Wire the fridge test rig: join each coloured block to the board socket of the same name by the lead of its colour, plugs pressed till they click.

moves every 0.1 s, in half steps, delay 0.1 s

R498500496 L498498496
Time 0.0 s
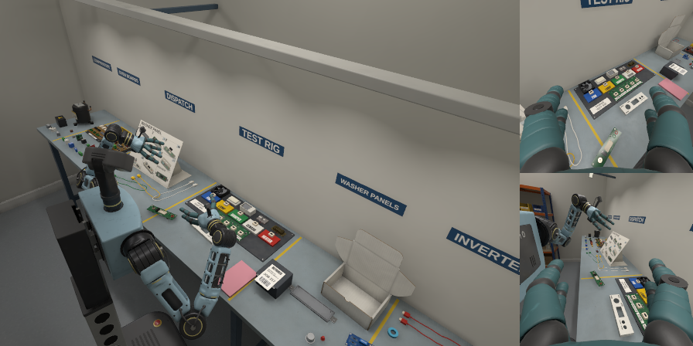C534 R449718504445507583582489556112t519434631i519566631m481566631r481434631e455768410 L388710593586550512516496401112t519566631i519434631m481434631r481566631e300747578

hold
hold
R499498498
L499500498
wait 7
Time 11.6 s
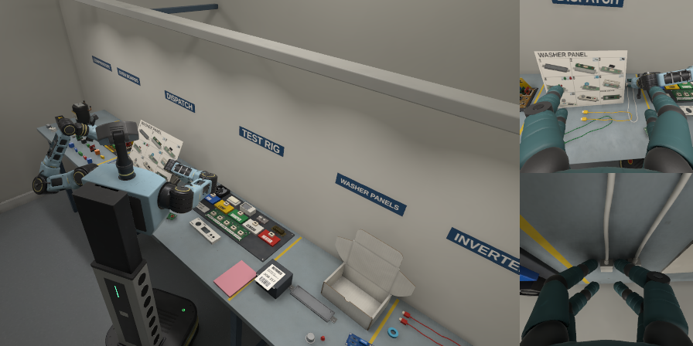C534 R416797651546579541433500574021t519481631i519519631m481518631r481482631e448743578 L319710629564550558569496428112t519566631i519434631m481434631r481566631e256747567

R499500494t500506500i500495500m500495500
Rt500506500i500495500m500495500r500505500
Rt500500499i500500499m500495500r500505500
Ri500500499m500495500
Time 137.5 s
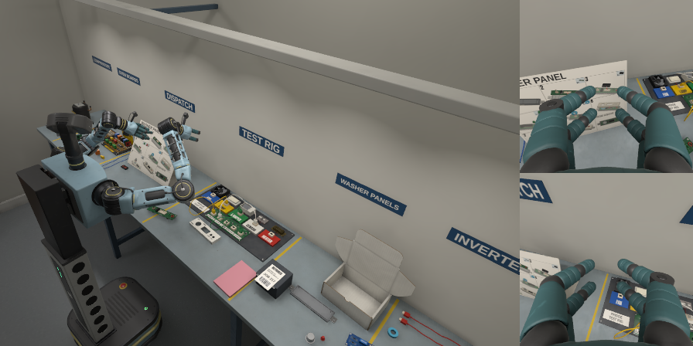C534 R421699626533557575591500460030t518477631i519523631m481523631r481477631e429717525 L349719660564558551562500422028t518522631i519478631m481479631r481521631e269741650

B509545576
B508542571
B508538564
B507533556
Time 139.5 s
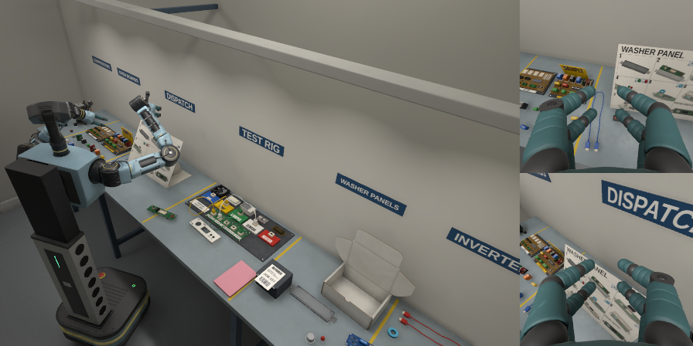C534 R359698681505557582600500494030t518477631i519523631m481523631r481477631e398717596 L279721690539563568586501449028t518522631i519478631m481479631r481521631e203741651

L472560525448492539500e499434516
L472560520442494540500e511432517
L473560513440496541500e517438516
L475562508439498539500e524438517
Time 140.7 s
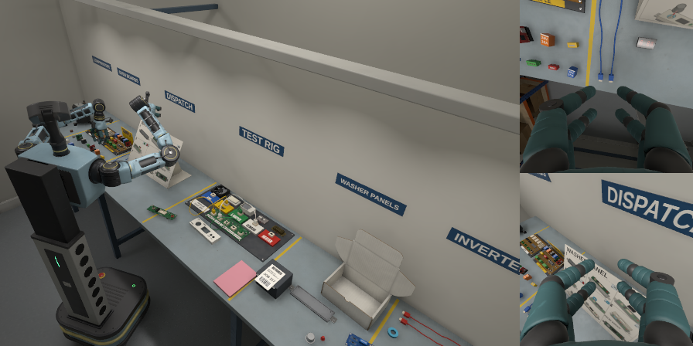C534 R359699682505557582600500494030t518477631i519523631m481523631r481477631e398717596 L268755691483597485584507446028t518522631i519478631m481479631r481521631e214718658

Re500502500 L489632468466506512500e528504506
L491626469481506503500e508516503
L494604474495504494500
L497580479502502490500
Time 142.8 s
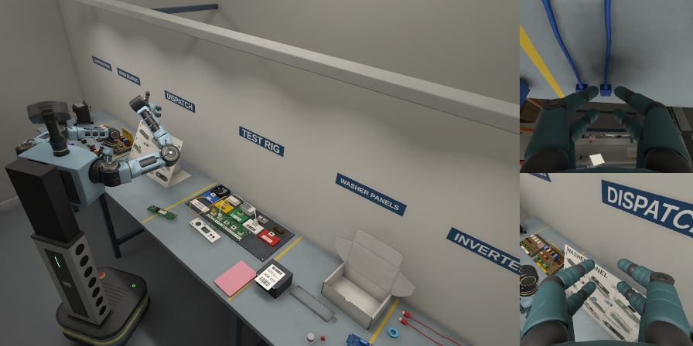C534 R359699682505557582600500494030t518477631i519523631m481523631r481477631e398717596 L264795682466580451582500443020t518518631i519482631m481482631r481518631e228730659

hold
L498502496
Lt500495500i500505500m500504500r500495500
hold
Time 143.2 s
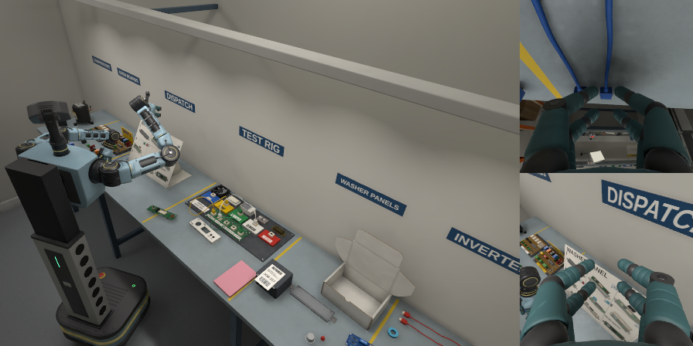C534 R359699682505557582600500494030t518477631i519523631m481523631r481477631e398717596 L263797681465579450582500443020t518518631i519482631m481482631r481518631e228731659

Lt500495500m500505500r500495500
Lt500495500i500505500m500505500r500495500
Lt500495500i500505500m500504500r500495500
Lt500495500m500505500r500495500
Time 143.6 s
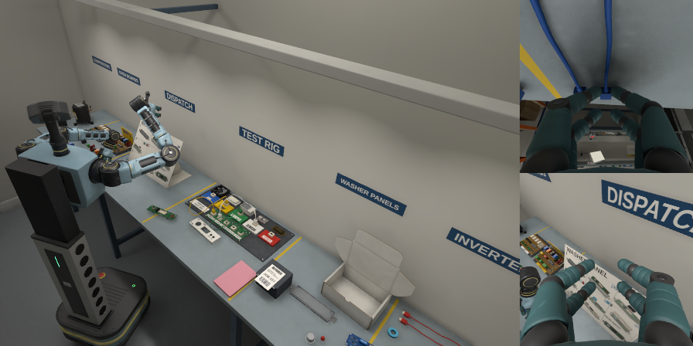C534 R359699682505557582600500494030t518477631i519523631m481523631r481477631e398717596 L263797681465579450582500443010t518513631i519487631m481486631r481513631e228731659

Lt500494500i500505500m500505500r500495500
Lt500495500i500505500r500495500
Li500505500m500505500r500495500
Lt500498499i500502499m500501500r500499500
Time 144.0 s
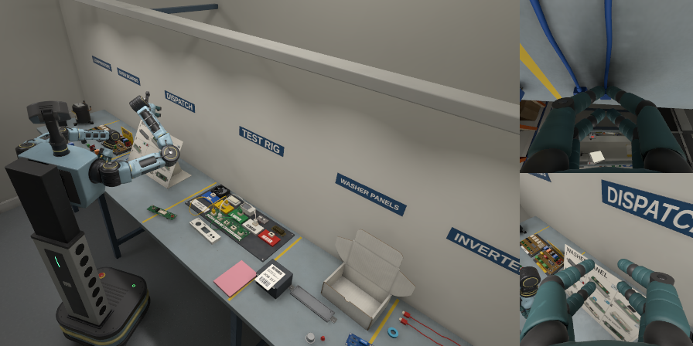C534 R359699682505557582600500494030t518477631i519523631m481523631r481477631e398717596 L263797681465579450582500443001t518507632i519491631m481492631r481508631e228731659

Lt500488494i500517492m500515493r500485492
Lt500478487i500530481m500528482r500472481
Lt500472482i500539471m500535473r500464472
Lm500534474r500466473
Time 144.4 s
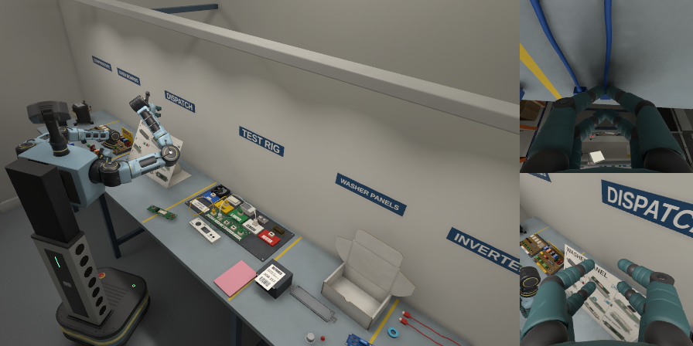C534 R359699682505557582600500494030t518477631i519523631m481523631r481477631e398717596 L263797681465579450582500443000t518507632i519490632m481494630r481505630e228731659

Lr500466474
L497496499500502500500
L488480503501508502500
L478460511504516503500e495464504
L467434518505528506500e491438504
Re497502504 L460416524506540508500e495418504
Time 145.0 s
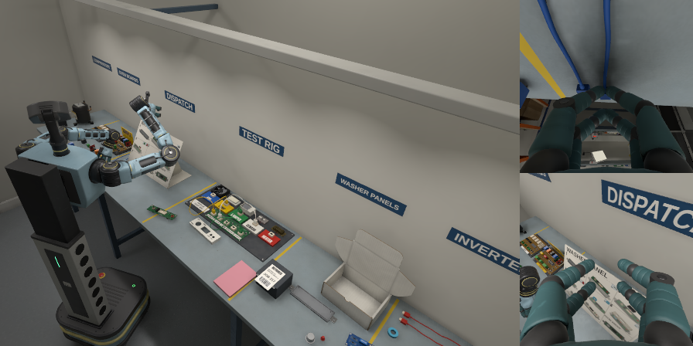C534 R359699682505557582600500494030t518477631i519523631m481523631r481477631e398717596 L262795682463579451580501440000t518507632i519490632m481495630r481504630e228729659

L460406522504546509500e498408501
L463404520503550510500e501412497
L466408517503550510500e497422495
L470410512503552510500e496426491
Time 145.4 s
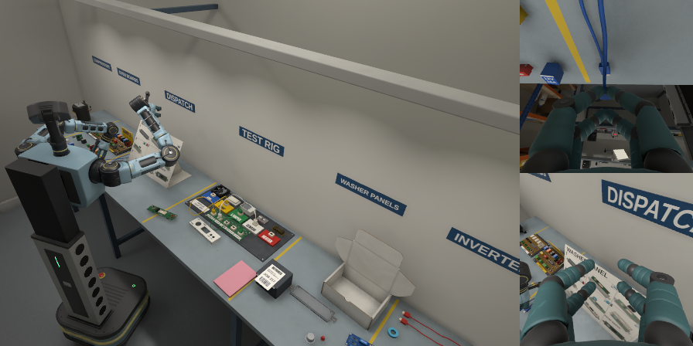C534 R359699682505557582600500494030t518477631i519523631m481523631r481477631e398717596 L256782686450579463565506424000t518507632i519490632m481495630r481504630e226716659

L474414511501552511500e498428487
L478416506501552511500e497432486
L480418505499552512500
L484420503501552511500
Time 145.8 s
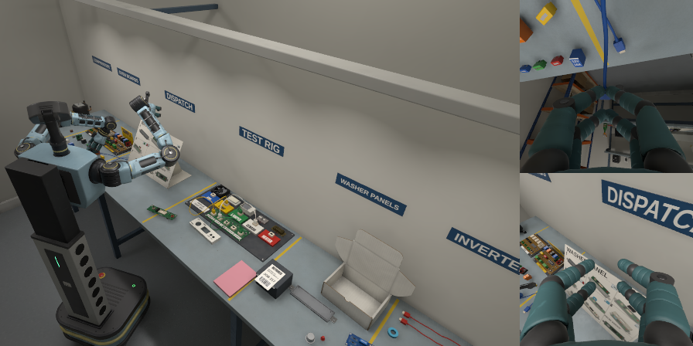C534 R359699682505557582600500494030t518477631i519523631m481523631r481477631e398717596 L252769688439576480542509410000t518507632i519490632m481495630r481504630e225705658

L486420503501552511500e490442480
L487422500501552511500e490436476
L488422499501550511500e489436474
L490422498499550512500e484442472
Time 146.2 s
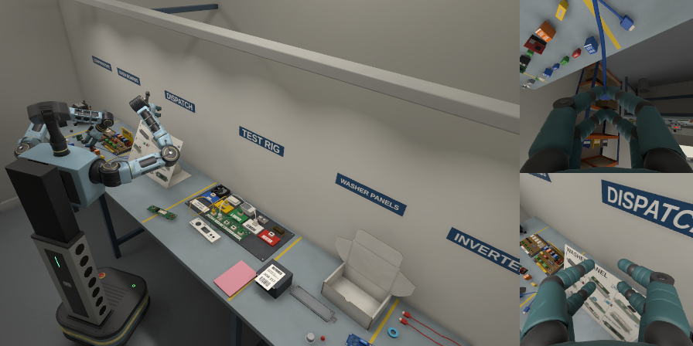C534 R359699682505557582600500494030t518477631i519523631m481523631r481477631e398717596 L250757690431573498515512402000t518507632i519490632m481495630r481504630e223696655

L492422497501550511500
L492422497501552511500
L494422496501552511500
L494422496501552511500e473452462
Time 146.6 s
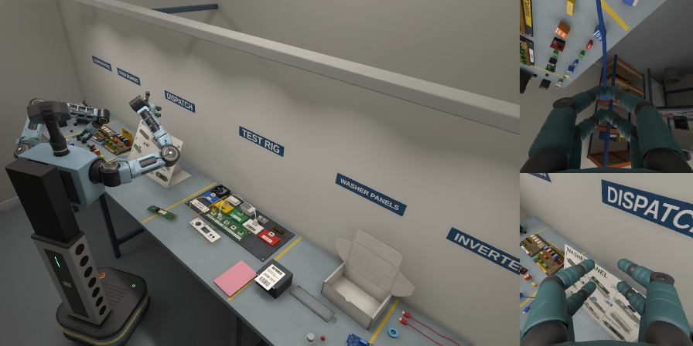C534 R359699682505557582600500494030t518477631i519523631m481523631r481477631e398717596 L248745690430569517488512401000t518507632i519490632m481495630r481504630e219687650

L496422495501552511500e474444455
R496500495 L496422495501552511500e470446452
R479512494500498500500 L497420495501550511500
R460528491500494500500 L498418496503550510500
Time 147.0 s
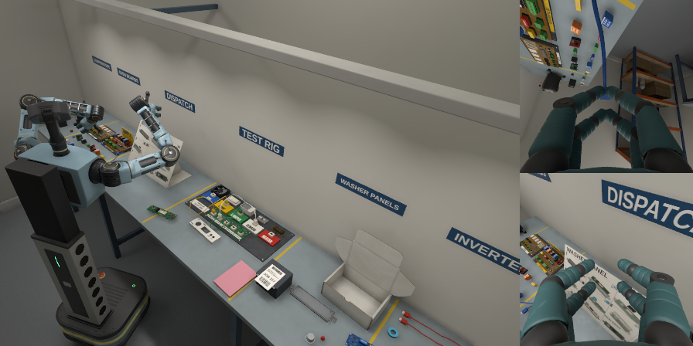C534 R359699682505557582600500494030t518477631i519523631m481523631r481477631e398717596 L248733690434565537460511409000t518507632i519490632m481495630r481504630e214679644

R430550485500490500500 L500416496503550510500
R406566481497486499500e493528512 L501412497503552510500
R390578476497484499500e486526518 L501408497503552512500
R382582473497482499500 L502404499504550513500
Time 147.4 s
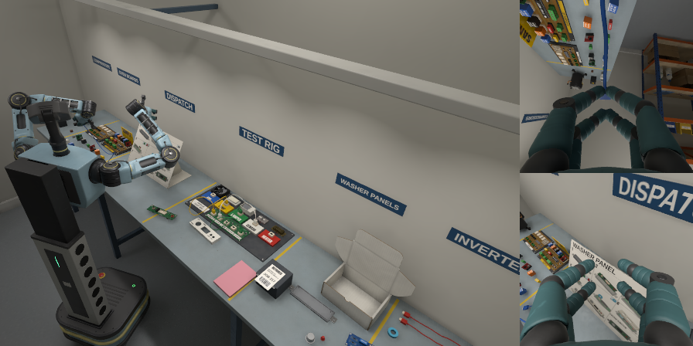C534 R351705680502557582600500498030t518477631i519523631m481523631r481477631e398720597 L248720690443562554437509423000t518507632i519490632m481495630r481504630e207675638

R379584472498482501500 L504398500505550515500
R379584470498480501500 L508392503506548517500
R380586469496480502500 L510380506509544518500
R380584469497480499500 L511370508510538520500
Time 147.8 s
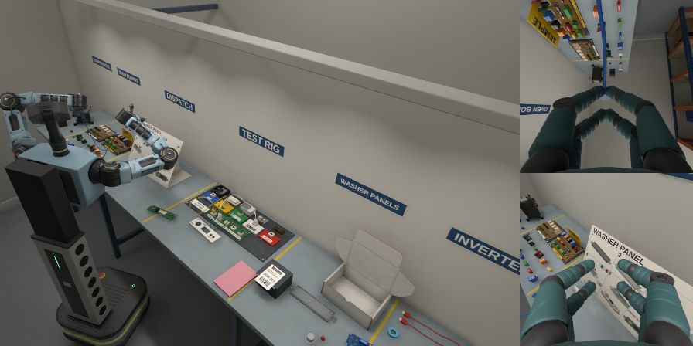C534 R333717677495558581600499507030t518477631i519523631m481523631r481477631e394724601 L249705691455557569418505443000t518507632i519490632m481495630r481504630e200673632

R380584469497480499500 L509360505508526516500
R380584469497480499500e451534537 L505356502e515470472
R380584469498482501500e449534536 L502360499e525468474
R380586469498482501500e444534536 L501370497503502501500e531468476
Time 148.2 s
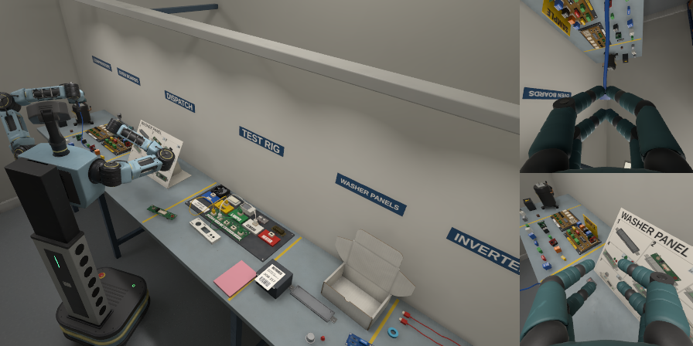C534 R315730673487559580599499517030t518477631i519523631m481523631r481477631e388730607 L251685693463551578410500457000t518507632i519490632m481495630r481504630e199670627

R380584469498482501500e439536534 L500382496e533470482
R381584471498480501500e435538532 L500390496e537472484
R382586473496480502500e432540529 L500392496e539472485
R382586473498480501500e428540526 L501394497e545474487
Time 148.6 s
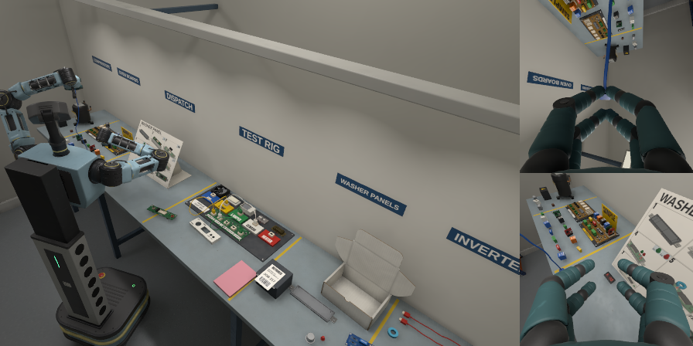C534 R296743669480560577597499526030t518477631i519523631m481523631r481477631e379735613 L251666693463550578409500458000t518507632i519490632m481495630r481504630e204665624

R382588478498482501500 L503404496e543478488
R384588481498482501500e418562514 L502422495e538482490
R388588490498484501500e419564506 L502450495
R399584498498484501500
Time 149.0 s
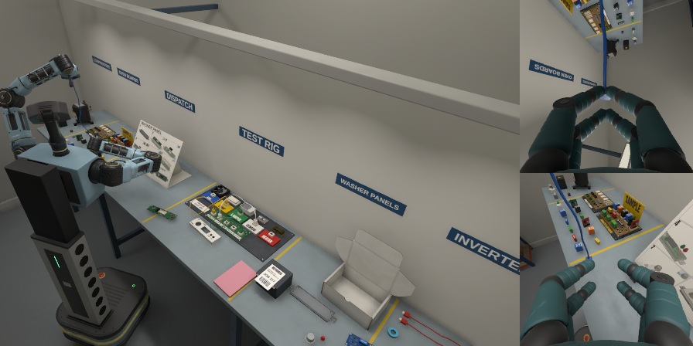C534 R278757666472561574594500535030t518477631i519523631m481523631r481477631e367742617 L251652693464551578409500458000t518507632i519490632m481495630r481504630e210662622

R420570506500488500500
R443554510500492500500
R469532509
L503498496
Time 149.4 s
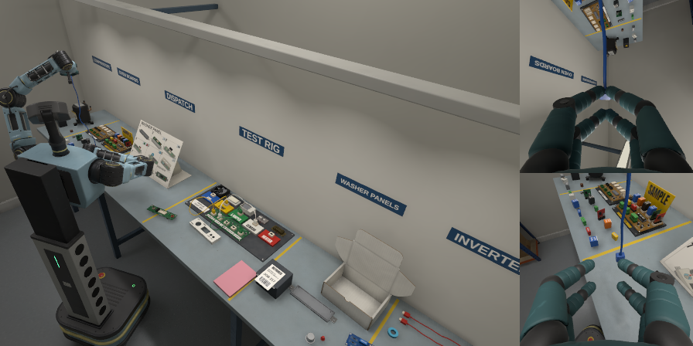C534 R264769666468562572591500541030t518477631i519523631m481523631r481477631e357749617 L250649693463550578409500458000t518507632i519490632m481495630r481504630e212661621

hold
hold
R502500499
hold
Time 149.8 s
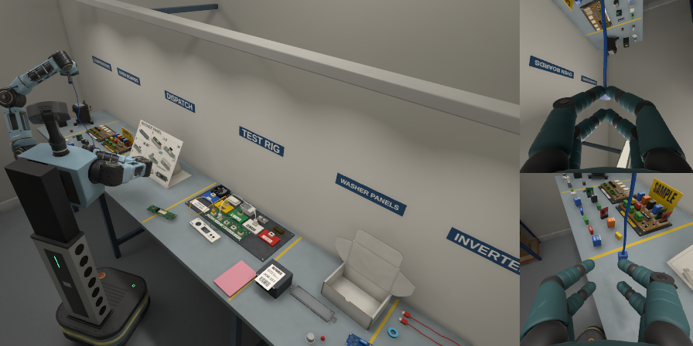C534 R262771667467561572591500542030t518477631i519523631m481523631r481477631e355750617 L251648693463550579409500458000t518507632i519490632m481495630r481504630e212661621

hold
hold
hold
R504498498 L505498496
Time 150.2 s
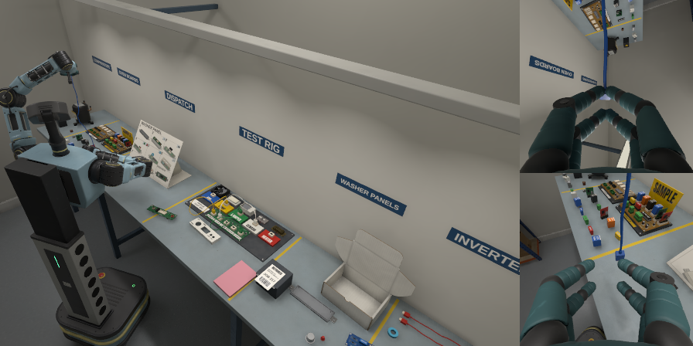C534 R262771667467561572591500542030t518477631i519523631m481523631r481477631e355750617 L250648693463550579409500458000t518507632i519490632m481495630r481504630e212661621

hold
hold
hold
hold
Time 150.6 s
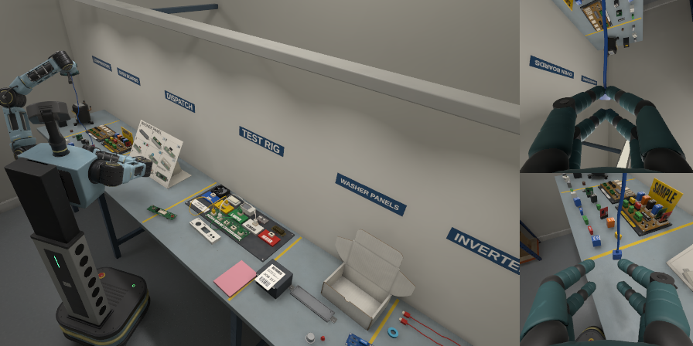C534 R263771667467561572591500542030t518477631i519523631m481523631r481477631e355750617 L251648693463550579409500458000t518507632i519490632m481495630r481504630e212661621

hold
hold
hold
hold
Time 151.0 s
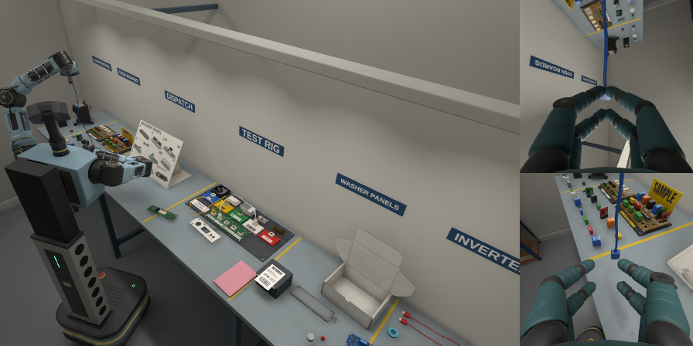C534 R263771667467561572591500542030t518477631i519523631m481523631r481477631e355750617 L251648693463550579409500458000t518507632i519490632m481495630r481504630e212661621

hold
hold
hold
hold
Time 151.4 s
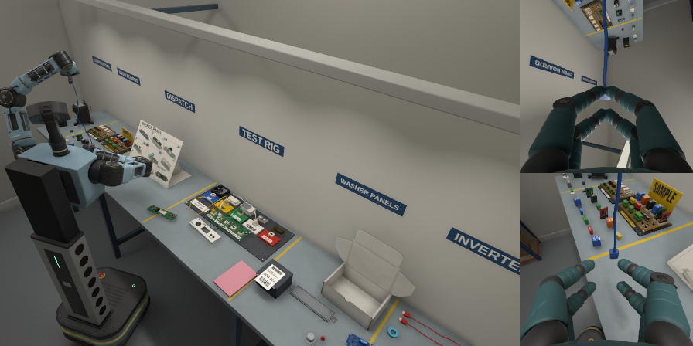C534 R263771667467561572591500542030t518477631i519523631m481523631r481477631e355750617 L251648693463550579409500458000t518507632i519490632m481495630r481504630e212661621

hold
hold
hold
hold
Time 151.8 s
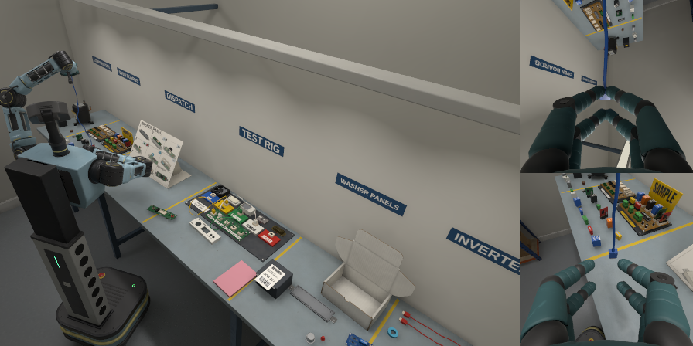C534 R263771667467561572591500542030t518477631i519523631m481523631r481477631e355750617 L251648693463550579409500458000t518507632i519490632m481495630r481504630e212661621

hold
hold
hold
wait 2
R502514517501496502500
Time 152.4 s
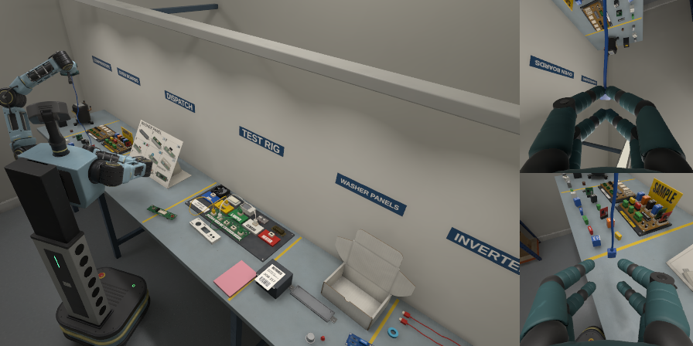C534 R263771667467561572591500542030t518477631i519523631m481523631r481477631e355750617 L251648693463550579409500458000t518507632i519490632m481495630r481504630e212661621

R504526536504492503500
R503536547504490505500
R505534547504490505500e515504495
R504524531504492505500
